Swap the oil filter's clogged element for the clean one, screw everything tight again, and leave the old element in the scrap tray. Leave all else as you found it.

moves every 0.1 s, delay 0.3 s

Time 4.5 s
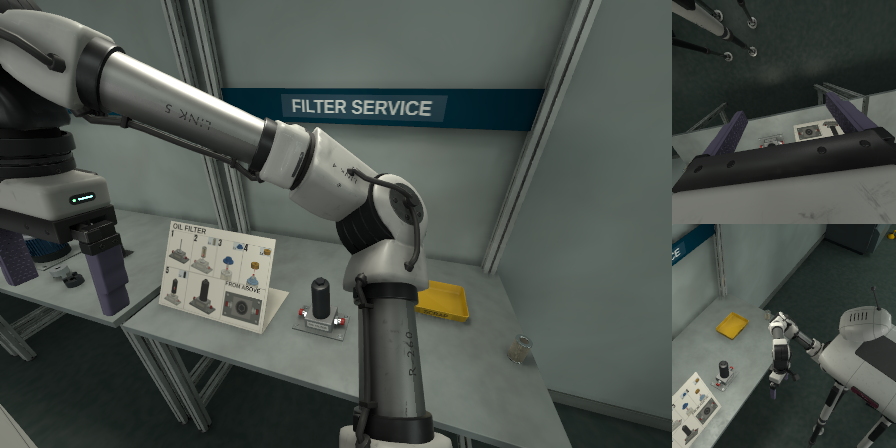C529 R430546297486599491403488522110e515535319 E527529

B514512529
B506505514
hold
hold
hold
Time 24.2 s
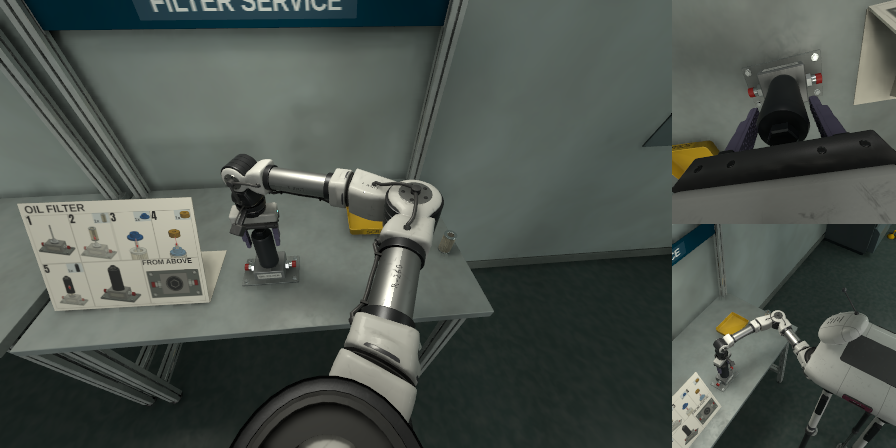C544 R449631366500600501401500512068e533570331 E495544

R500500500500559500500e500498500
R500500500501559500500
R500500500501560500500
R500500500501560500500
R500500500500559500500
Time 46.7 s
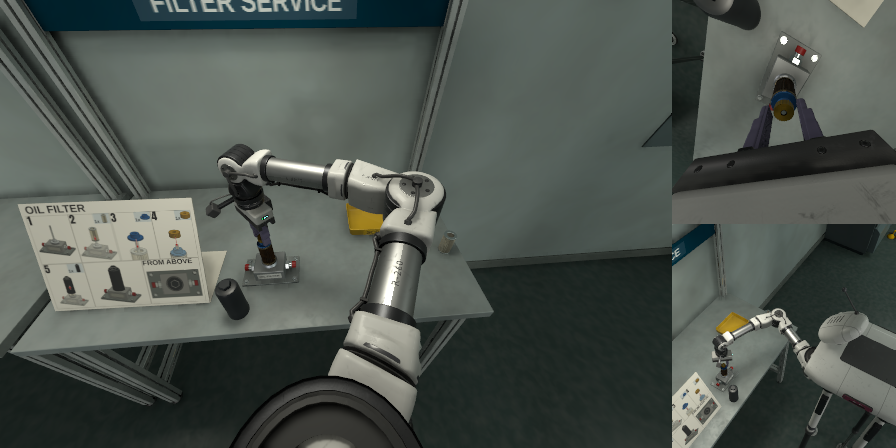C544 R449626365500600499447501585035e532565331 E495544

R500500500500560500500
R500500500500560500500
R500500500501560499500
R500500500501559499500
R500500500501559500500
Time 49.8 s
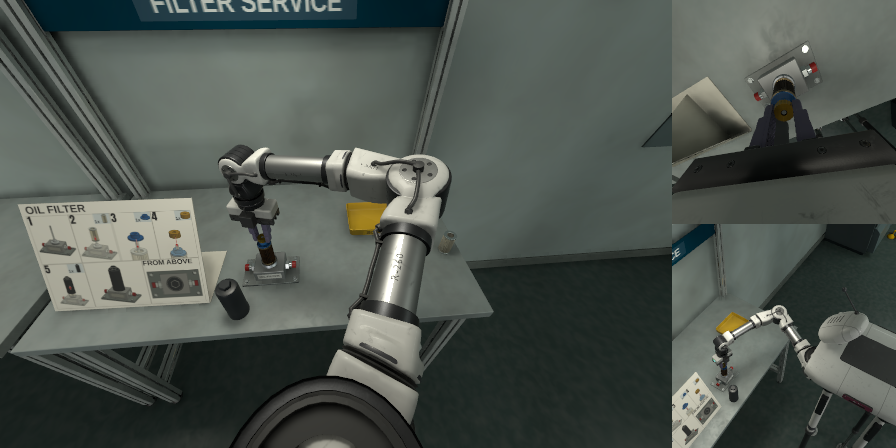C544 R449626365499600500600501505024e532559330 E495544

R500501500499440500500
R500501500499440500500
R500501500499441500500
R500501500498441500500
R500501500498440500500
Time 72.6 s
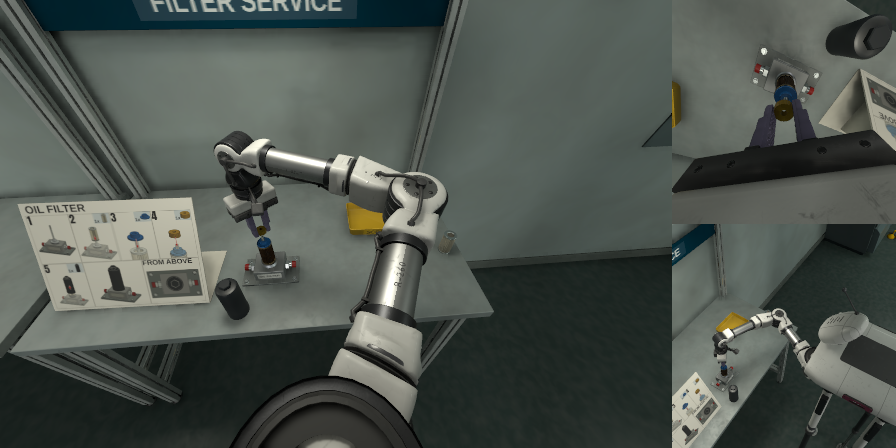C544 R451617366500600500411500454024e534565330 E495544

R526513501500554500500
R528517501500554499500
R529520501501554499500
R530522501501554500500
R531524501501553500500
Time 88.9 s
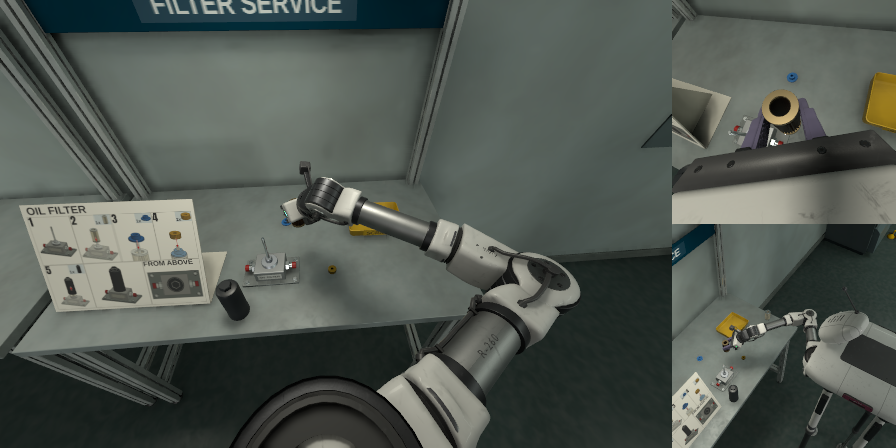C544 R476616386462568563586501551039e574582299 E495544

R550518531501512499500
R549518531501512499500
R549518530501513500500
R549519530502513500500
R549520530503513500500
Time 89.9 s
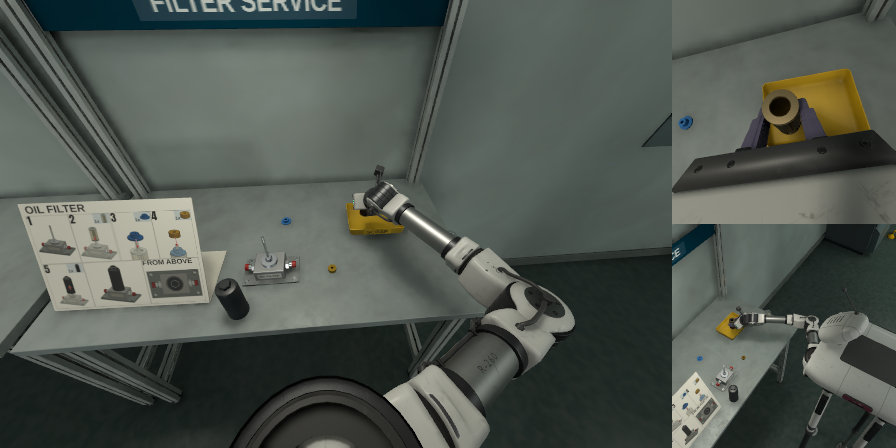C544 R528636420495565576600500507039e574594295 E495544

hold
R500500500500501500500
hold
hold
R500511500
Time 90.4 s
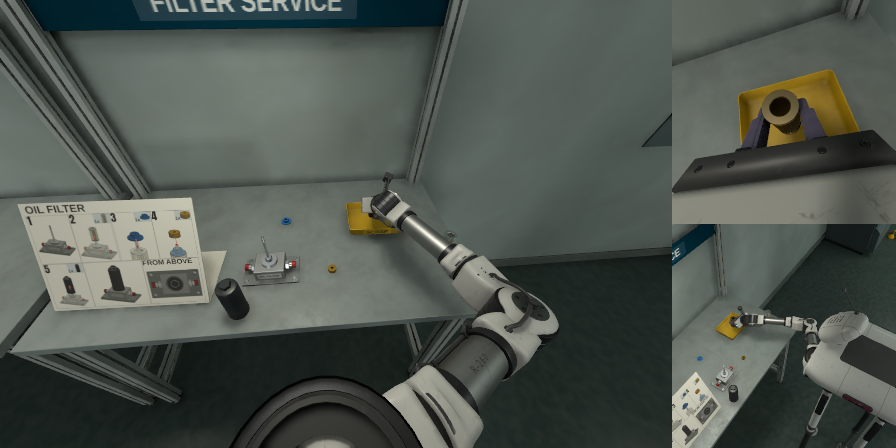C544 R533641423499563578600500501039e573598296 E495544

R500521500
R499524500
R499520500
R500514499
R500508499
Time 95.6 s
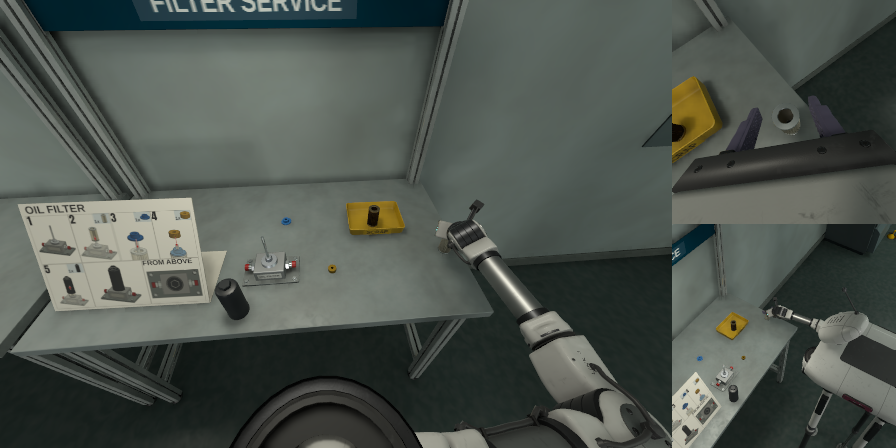C544 R593647392528564571593500464066e586602260 E495544

R500507500
R500503500
hold
hold
R500500500500500499460
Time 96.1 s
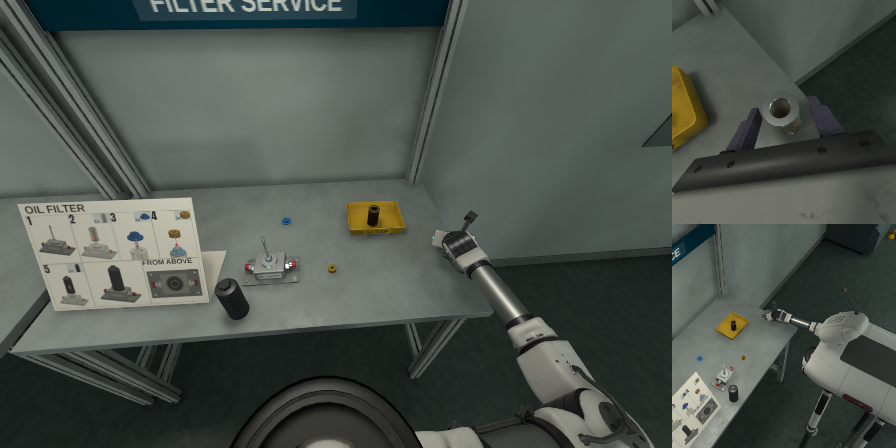C544 R593653392528564571593500464066e584606261 E495544

R500500500500500499460
R499500500500500500460
hold
R500500500500500500460
R500500500500500500460
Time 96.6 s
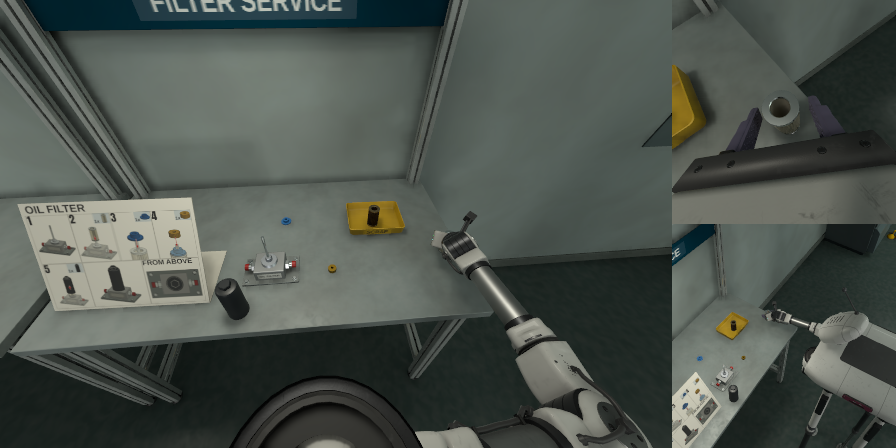C544 R592653392528564571593500464046e584606261 E495544

hold
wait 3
R497491499499499500500
R490481498498497500500
R474476496497493500500
R458477494495489501500e506477500
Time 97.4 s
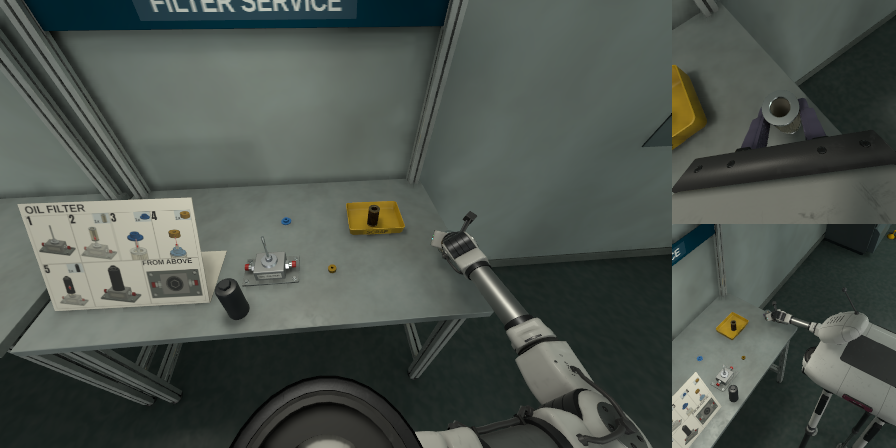C544 R592652392528564571593500464039e585605260 E495544

R448480492495487501500e506475501
R442482491495486501500
R440483491495486501500
R440482491496487501500
R439483491497486501500
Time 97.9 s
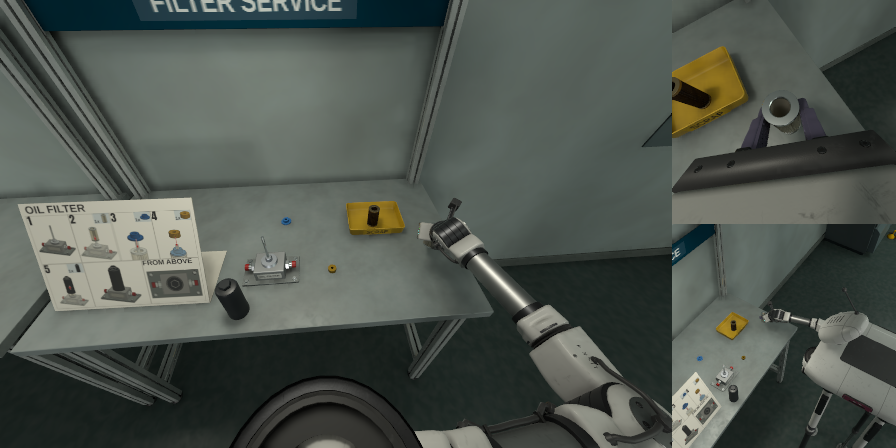C544 R566639388512571570599498485039e587594260 E495544

R439483491497486501500e500486512
R440483491498486501500e499484515
R440484491498486501500
R440484491499486501500
R439483491500486502500
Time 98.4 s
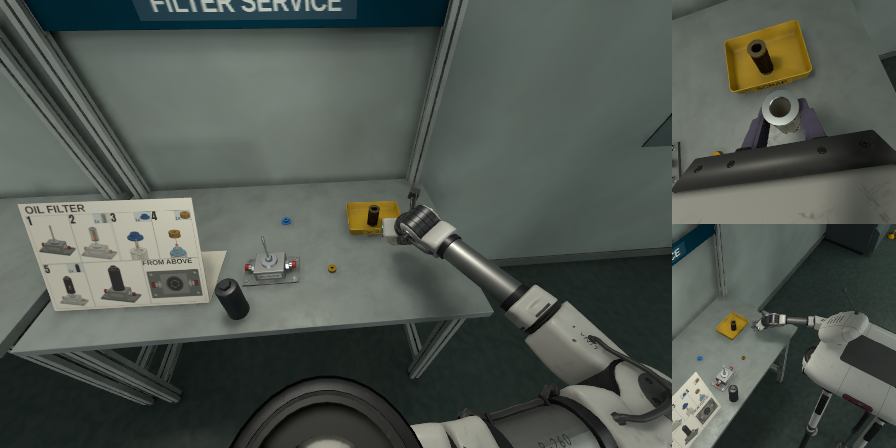C544 R537631383496574567600499508039e587587266 E495544

R440483491500486502500
R440482491500487501500
R440482491501487501500
R440483491502486502500e487493530
R440483491503486503500e487494529
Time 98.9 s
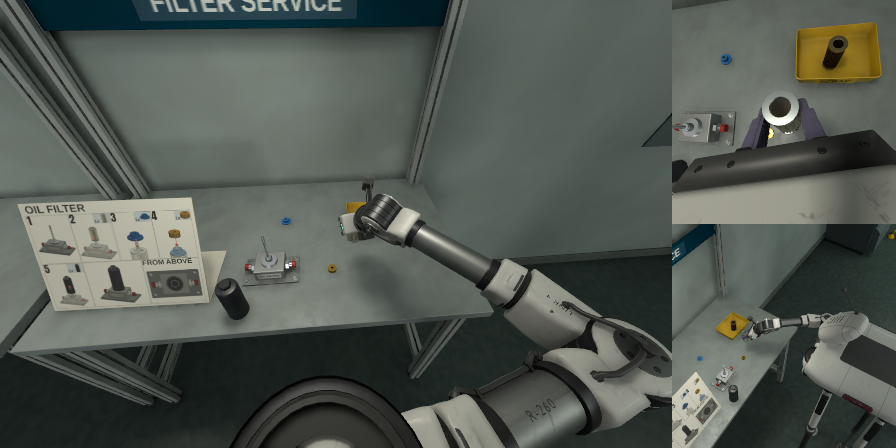C544 R504622377477574563594501533039e584582279 E495544

R440483490503486503500
R439483490503486502500
R440483491504487502500
R444487491505488503500
R450491492505488503500
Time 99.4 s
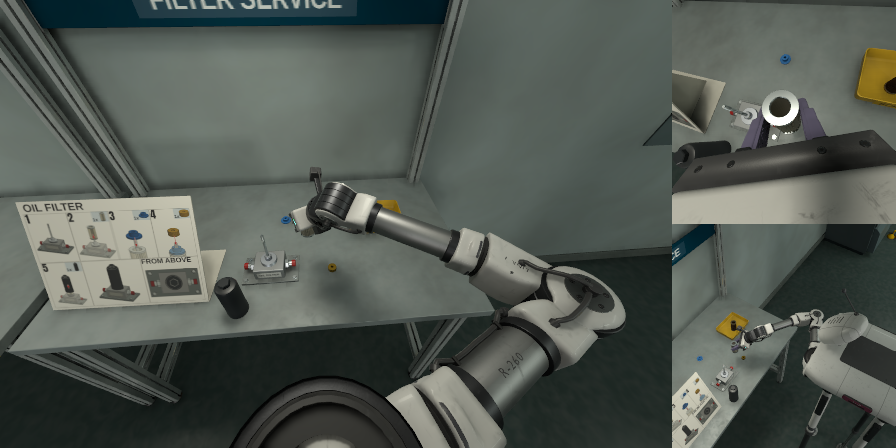C544 R472611371459570558583501556039e576578296 E495544

R463496494504490502500
R476501496503493502500
R488504498
R496505499501498500500
R499504500500499500500
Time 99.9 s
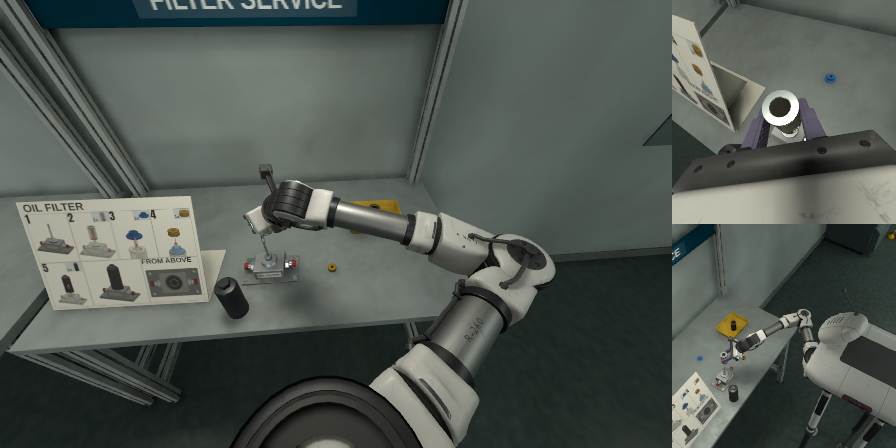C544 R448608367446564554570500571039e566580308 E495544

hold
R501500500
hold
hold
hold
R499511500
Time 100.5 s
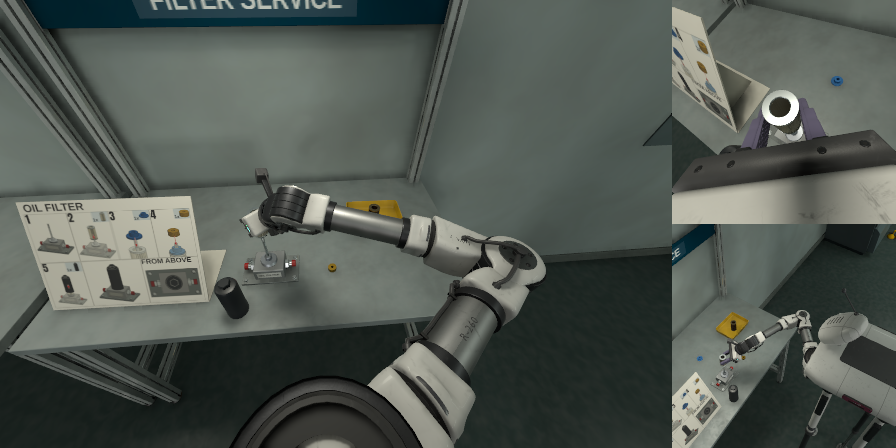C544 R447609367445564553569500572039e566581309 E495544

R498523500
R498534500
R500539500
R501538500
R500533499
R500524499e499513497
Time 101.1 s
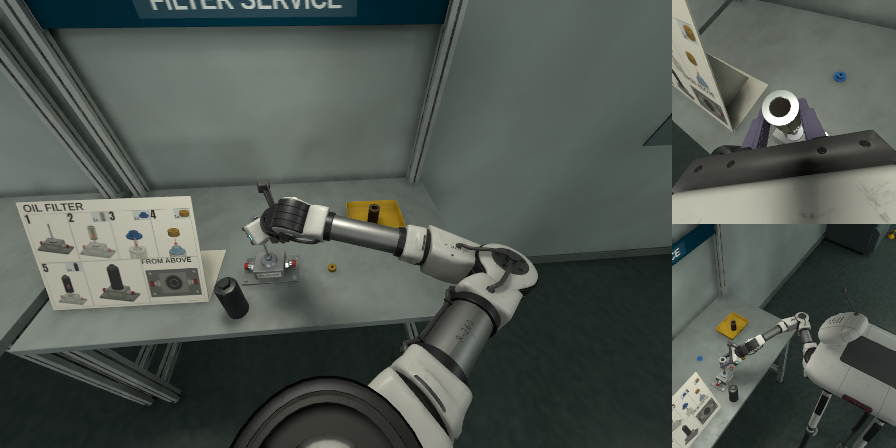C544 R447620367445564553569500572039e565591308 E495544

R500515499
R500511500
R500510500
R500509500
R500506500
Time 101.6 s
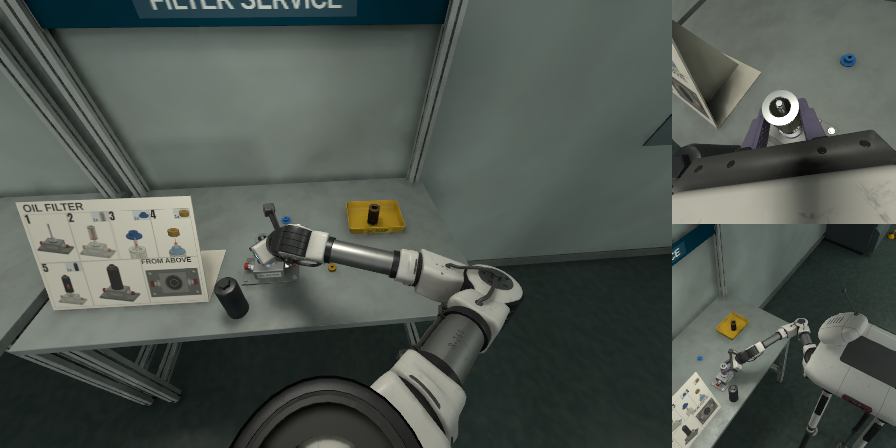C544 R447634367445564554569500572039e565598306 E495544

hold
hold
R500502499500500500527
hold
hold
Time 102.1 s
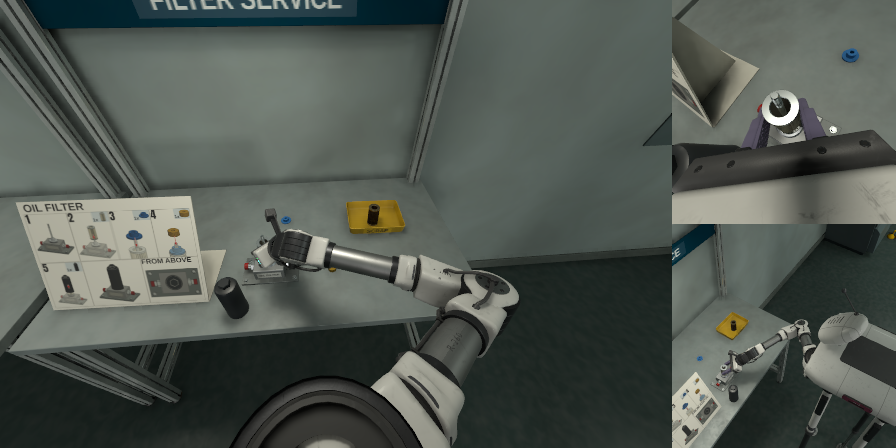C544 R447637367445564554569500572039e565600305 E495544

hold
hold
hold
hold
hold
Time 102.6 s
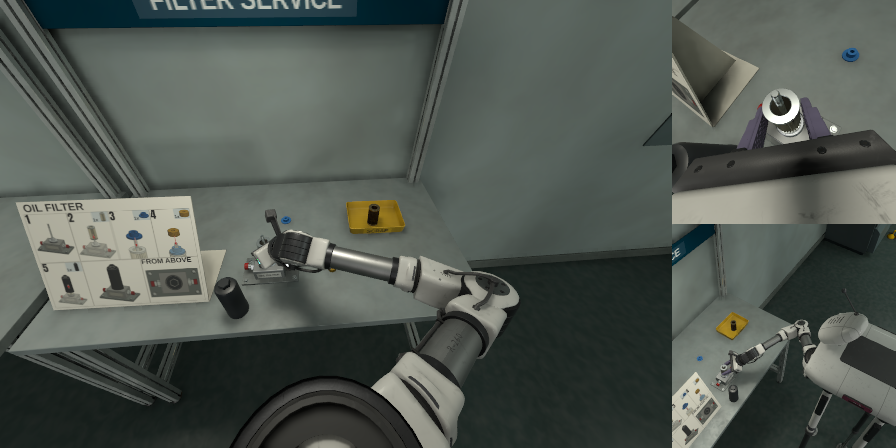C544 R447637367445564554569500572060e565600305 E495544

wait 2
R500488501
R500475501
R500462500e501473507
R500455501e500466508
R501462509499502499500
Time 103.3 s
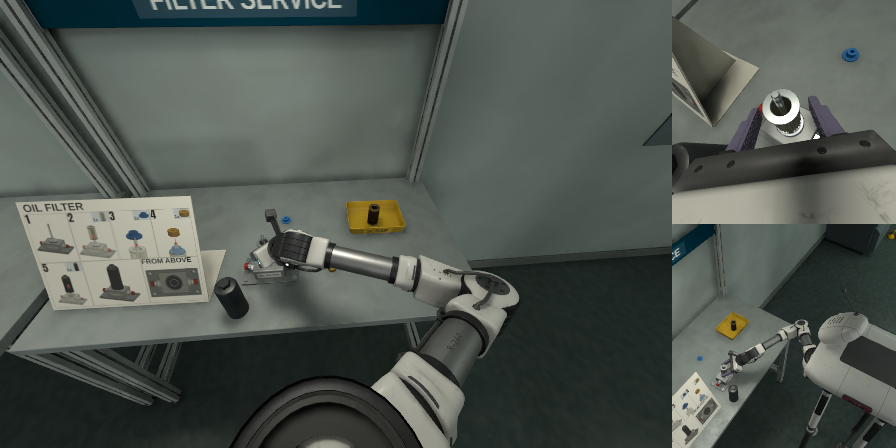C544 R447632367445564554569500572066e565597306 E495544

R502475519499505499494
R502493534499507499500
R503507547499508499489
R503518553499508500500
R504523555499508500495e480509516
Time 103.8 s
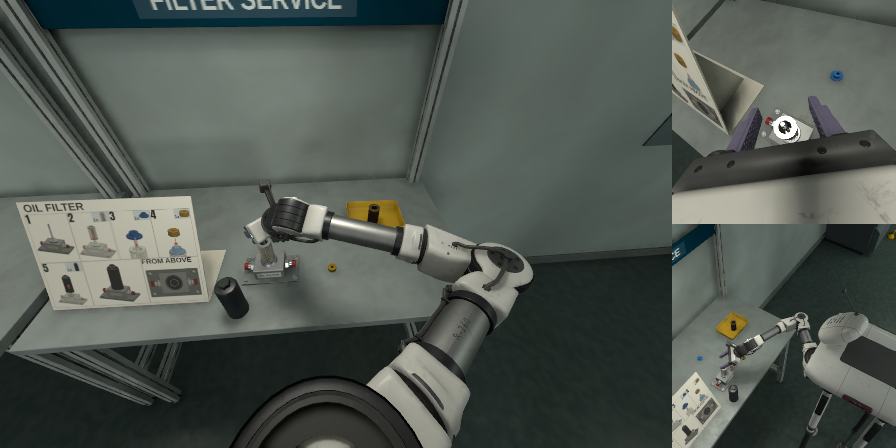C544 R447616373448565556573500569066e563585312 E495544

R504527554500508499500e477510517
R504529553500507499495e475511517
R504533551500507499500e475514515
R504534549501508500500e473517514
R504537541501508500500e475519511
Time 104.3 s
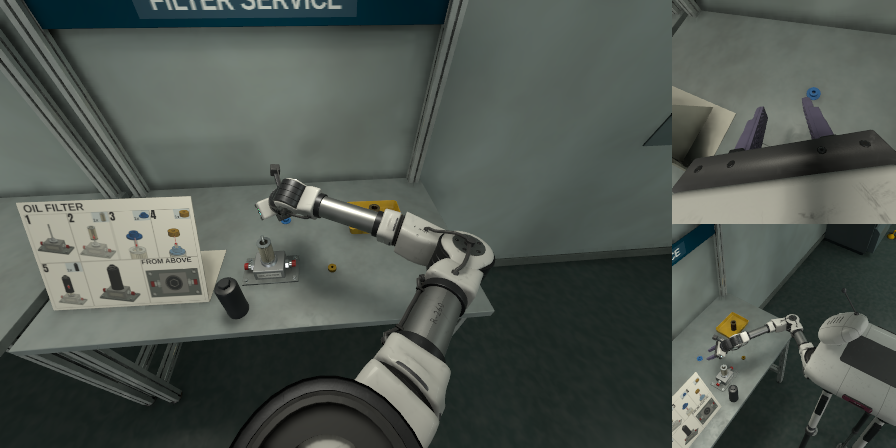C544 R449627402457567561582500557045e551590321 E495544

R503537531500507500500
R502531517
R501523506501502499497
R501514501
R501508500
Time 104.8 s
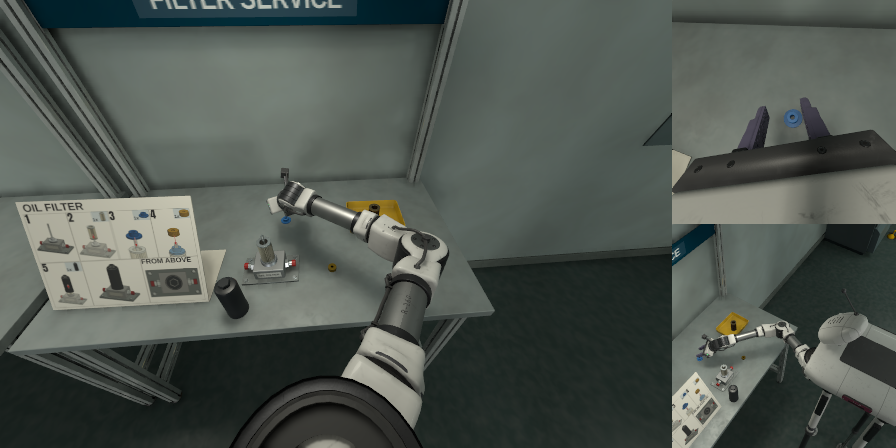C544 R450645423465567565589501546045e539598326 E495544

R501505500
R500502500
hold
hold
hold
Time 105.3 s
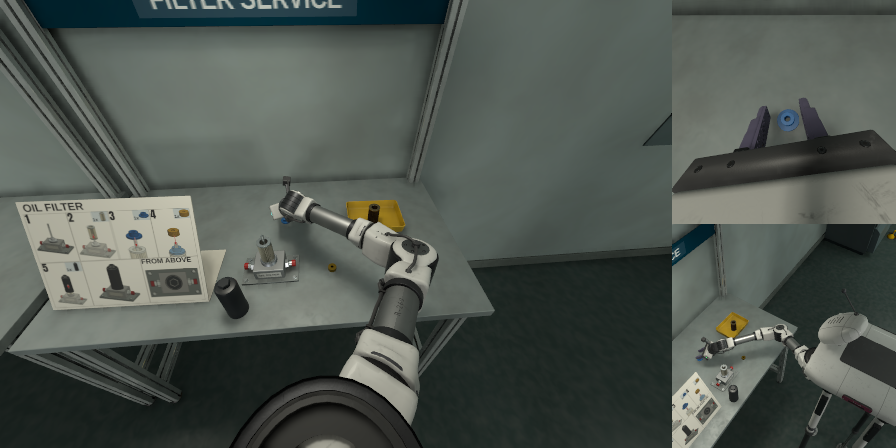C544 R450650424466567566589500546042e538601326 E495544

hold
R500508500
R500515500
R499516500
R499512499
R499509499
R500506500
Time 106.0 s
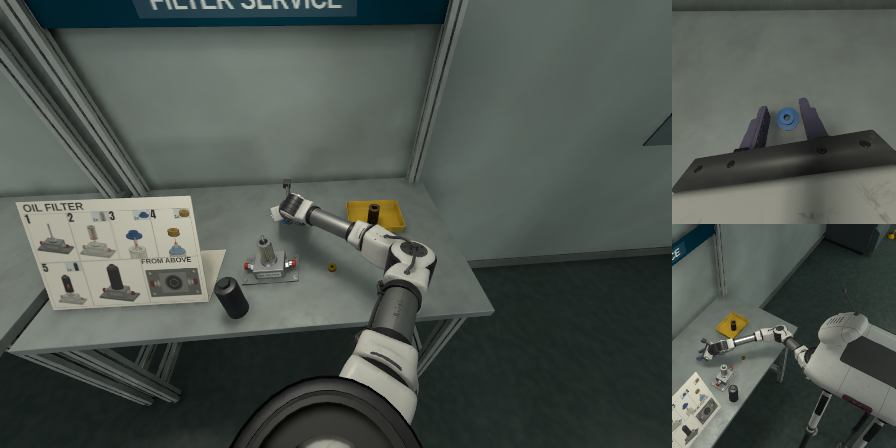C544 R450654424467567566589499545042e537604325 E495544

hold
hold
hold
R500500500500500500460
R500500500500500500460
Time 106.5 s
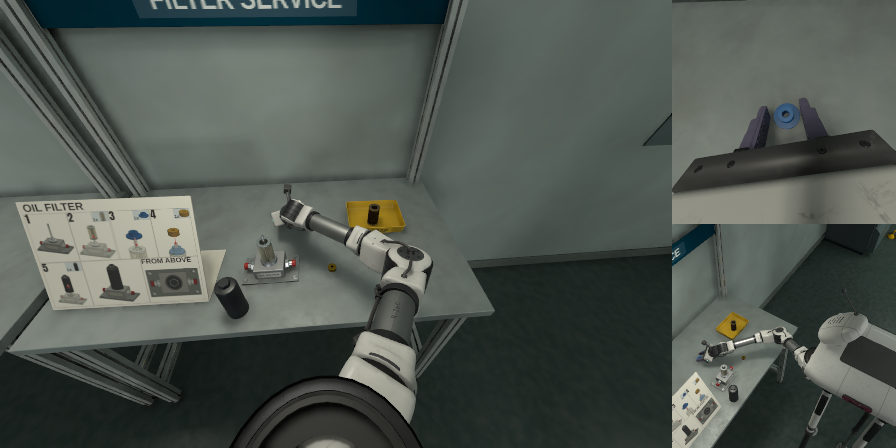C544 R450658424466567566589499545042e536605325 E495544

R500500500500500500460
R500500500500500500461
hold
hold
hold
hold
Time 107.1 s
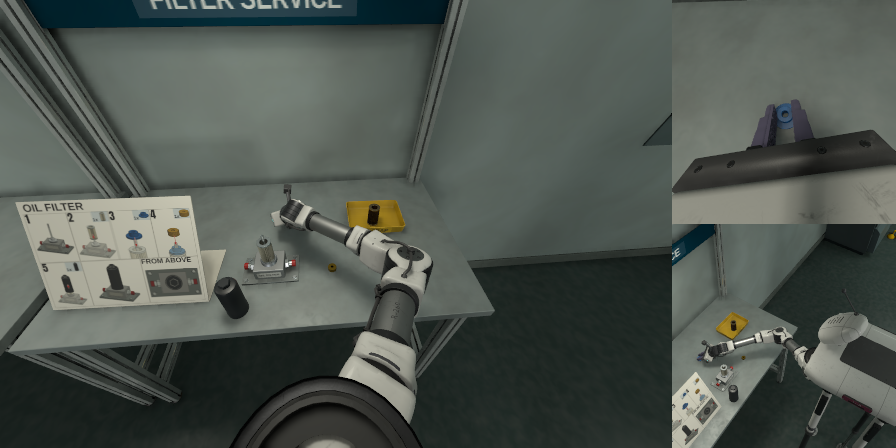C544 R450658424466567566589499545021e536605325 E495544

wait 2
R500489500
R500476499500499500500
R500462495499496500500e511475502
R499452489499494500500e515469501
R498449479499493500500e519470497
R498452470499493500500e522473493
R498458462499492500500e523477490
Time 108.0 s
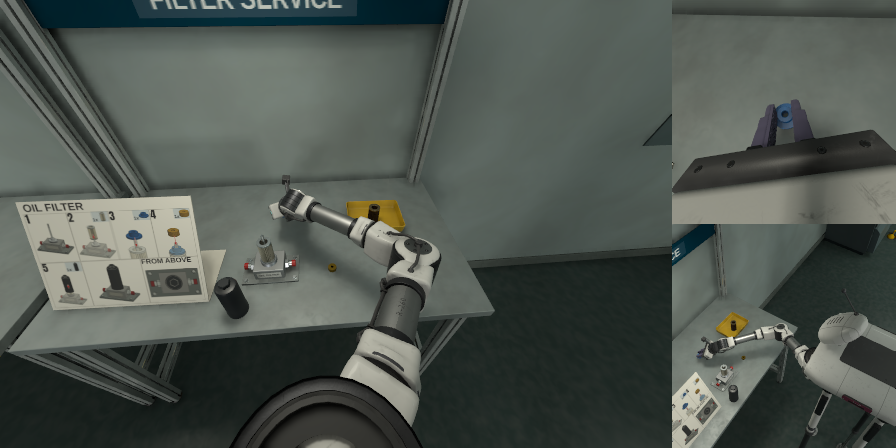C544 R450643422463567565587500550021e540596325 E495544

R497465456499492500500e524482487
R497471450500493501500e525486484
R497477447500493501500e524488483
R497480445500493501500
R498483445500493500500
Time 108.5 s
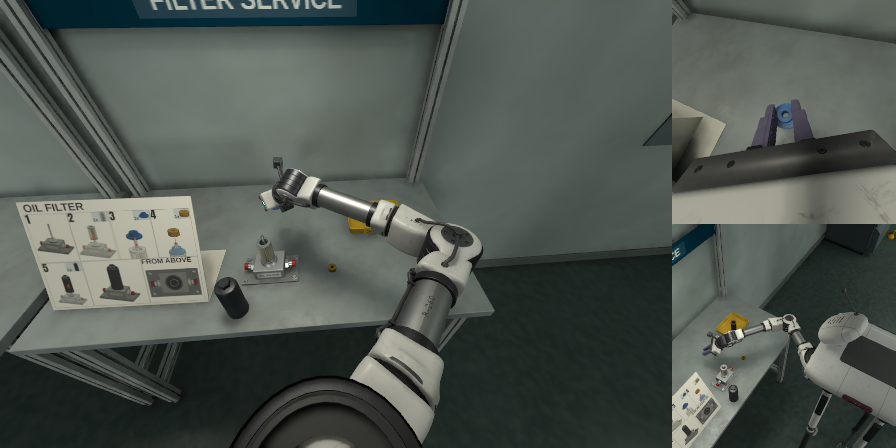C544 R449621397454567558579500562021e553585319 E495544

R498487449500494500500
R497492455499494501500
R497497467499495501500
R498502479500497500500
R499505490500498500500
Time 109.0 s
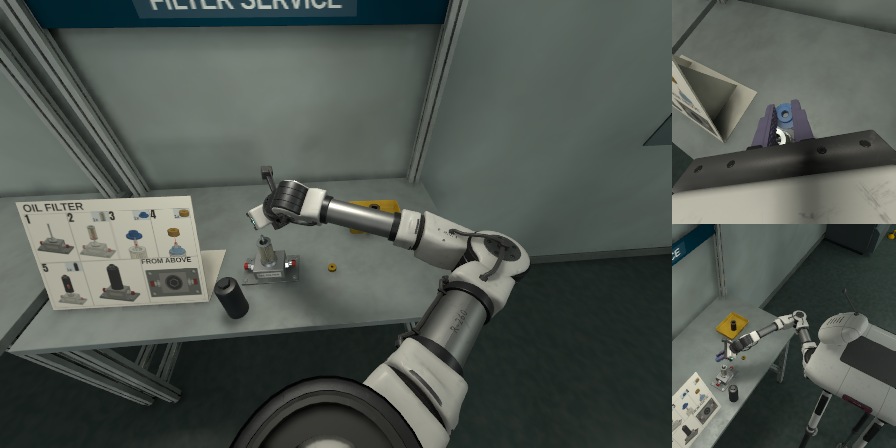C544 R448613370447567553571500571021e564582311 E495544

R500506497
hold
R500501500
hold
hold
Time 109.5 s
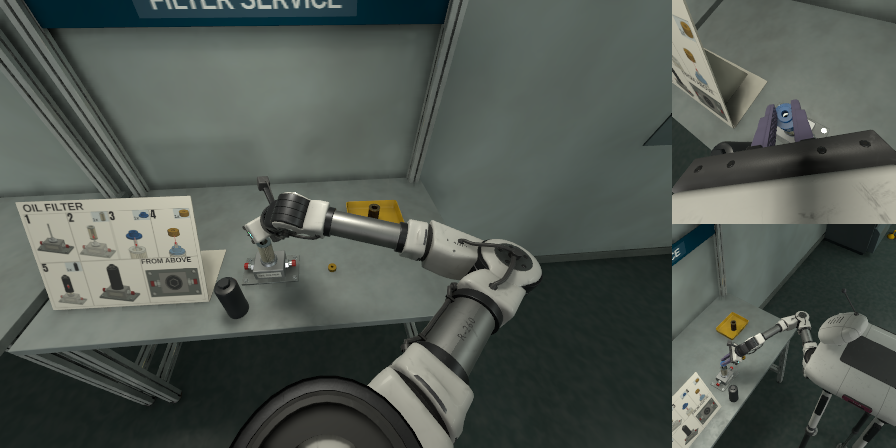C544 R448615367446567551569500572021e566583309 E495544

R500501500
R500504500
R499506500
R499506500
R500505500
R500505500
R499506500
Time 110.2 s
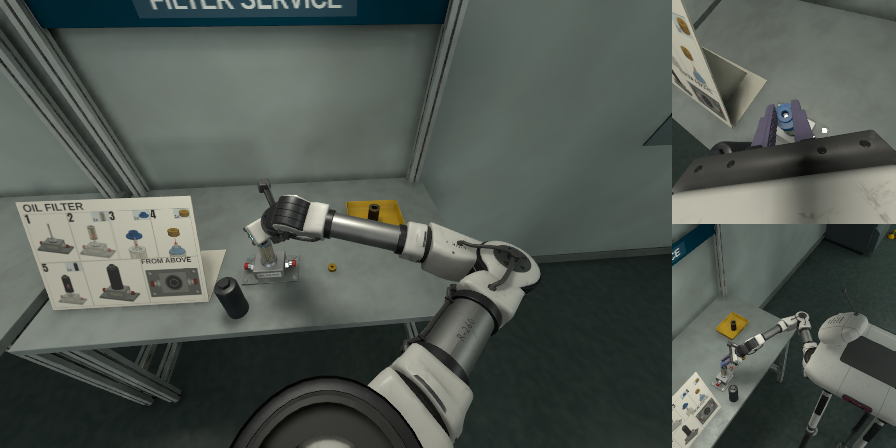C544 R448617367446567551569500572021e565585309 E495544

R499506500
R500506500
R500506500
R500506500
R500506500e500499500
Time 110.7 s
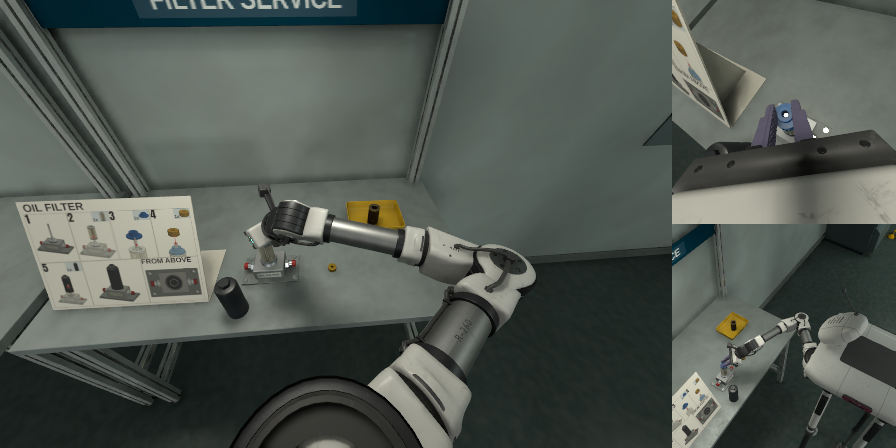C544 R447620367446567551569500572021e565587308 E495544

R500505500e500499500
R500505500
R500506500
R500506500
R500504500
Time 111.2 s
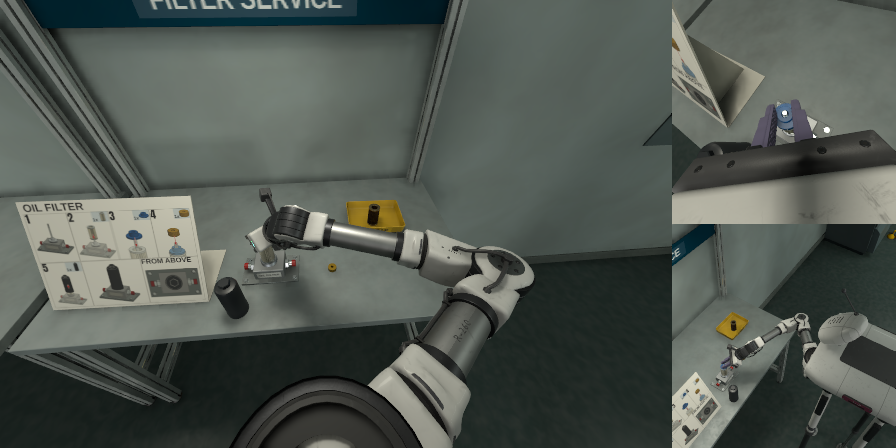C544 R447623367446567551569500572021e565588308 E495544

hold
R500504500
hold
hold
R500500500500500500500
hold
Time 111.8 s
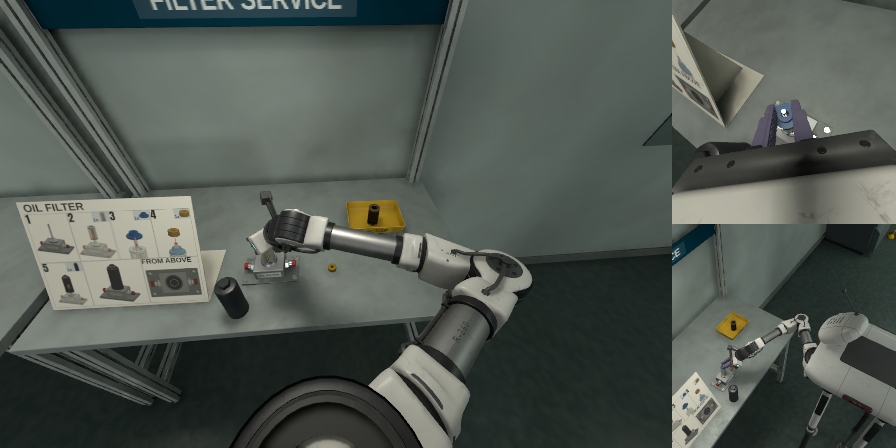C544 R448625367446566552569500572021e565589308 E495544

hold
hold
R500500501500500500521
hold
hold
hold
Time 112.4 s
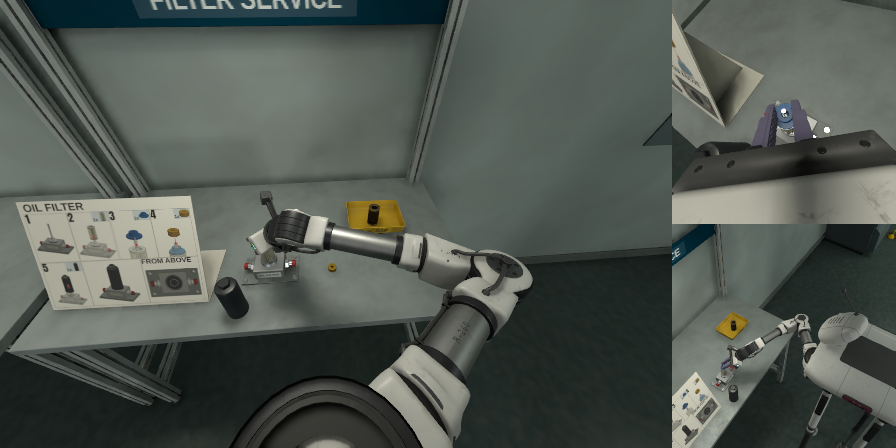C544 R448624367446566552569500572021e565589308 E495544

hold
hold
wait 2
R500491499499500500500
R501482500498501500500
R506479500494502498500
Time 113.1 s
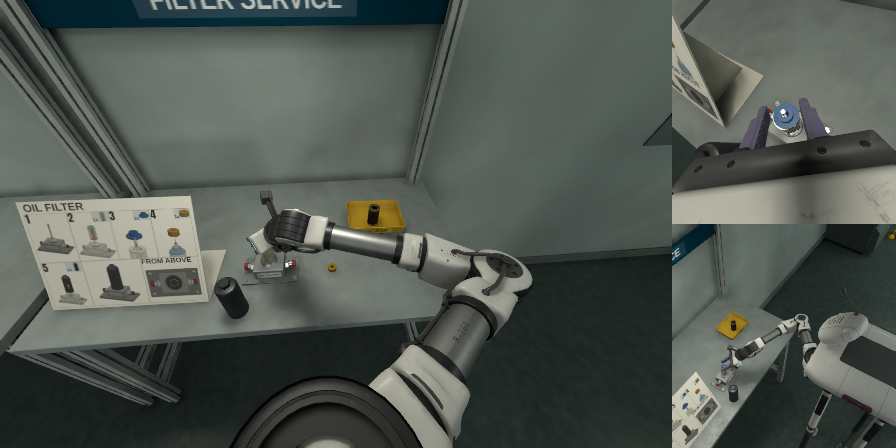C544 R448624367446566552569500572042e565589308 E495544

R513482500489504495500
R526495500484507492500
R539509500481510491500
R547521500480511490500
R550528500481510490500
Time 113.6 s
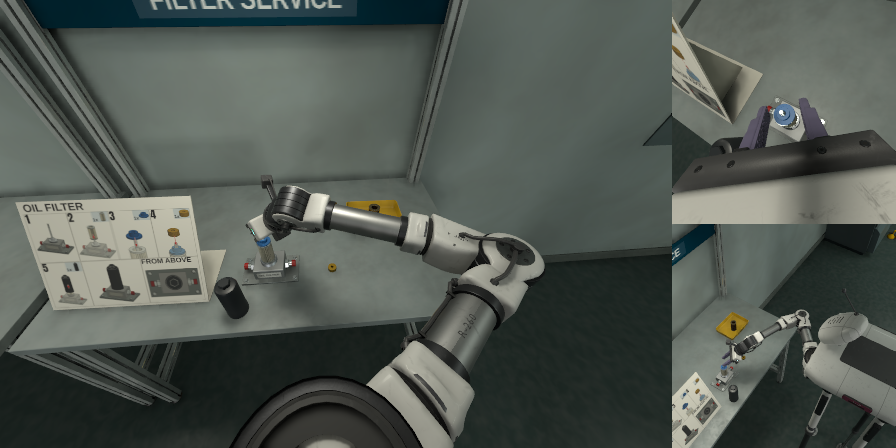C544 R456618367456580542575507565042e566577309 E495544

R551533500482510489500
R549535500483510489500
R547537500484511488500
R543539500485511487500
R534538499486510488500
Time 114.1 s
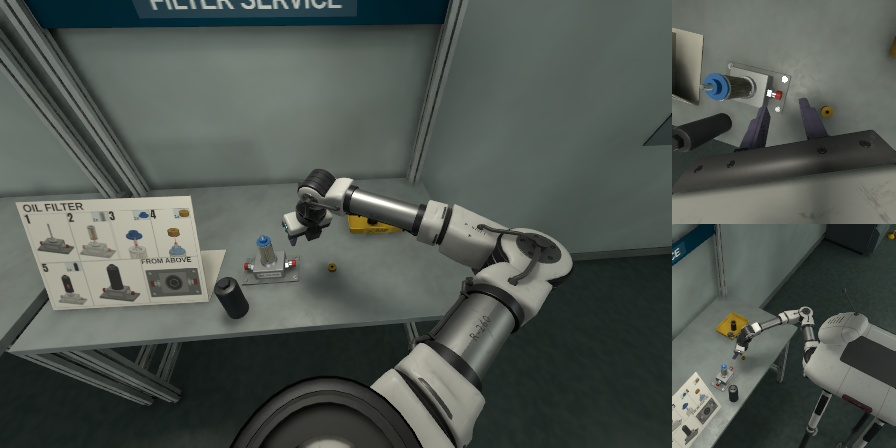C544 R482634367480596518588510546042e569574305 E495544

R524535499489509489500
R513528499493506492500
R505519499497503496500
R501512499
R500507500
